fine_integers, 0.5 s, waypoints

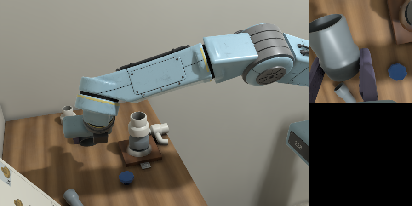R 748 -95 105, 0 -50 -87, -100 7 -4, 47. Base. Camera 825 607 625, -25 -81 -52, -95 30 0
74815,-9473,10476,18516,-20151,5340,4690,0,0,0

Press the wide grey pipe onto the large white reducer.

68486,-10566,14542,13967,-16447,8376,3713,-1,-12,1
